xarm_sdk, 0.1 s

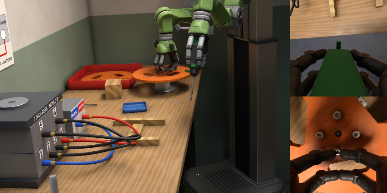R 339 12 96, 3 5 -100, -97 -24 -4, 4, tips 18 -11 132, 18 9 131, -18 6 129, -18 -6 129. L 443 524 251, 31 28 -91, -56 -72 -42, 35, tips 18 25 146, 18 -26 146, -18 -25 146, -18 24 146. Base. Camera 1111 1886 617, -31 -90 -30, -93 35 -7
right.set_servo_cartesian([339.1, 12.3, 96.2, -177.5, 2.1, -75.8])
right.set_gripper_position(29)
right.move_thumb(17.9, -10.8, 131.6)
right.move_index(18.4, 9.4, 130.9)
right.move_middle(-18.4, 5.9, 129.4)
right.move_ring(-18.4, -6.1, 129.3)
left.set_servo_cartesian([442.9, 523.8, 250.8, -155.2, -3.8, -39.8])
left.set_gripper_position(234)
left.move_thumb(18.4, 24.8, 145.9)
left.move_index(18.4, -26.0, 145.9)
left.move_middle(-18.4, -25.0, 145.8)
left.move_ring(-18.4, 23.7, 145.7)
base.move(0.0, 0.0, 0.0)

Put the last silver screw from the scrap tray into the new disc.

right.set_servo_cartesian([337.9, 11.6, 94.4, -177.4, 2.2, -75.8])
right.set_gripper_position(16)
left.set_servo_cartesian([442.7, 523.4, 251.9, -155.2, -3.8, -39.8])
left.set_gripper_position(136)
left.move_thumb(17.6, -10.2, 128.9)
left.move_index(20.4, 23.0, 116.9)
left.move_middle(-16.4, 23.0, 116.8)
left.move_ring(-16.4, -23.3, 116.8)
base.move(-0.1, 0.0, 0.0)
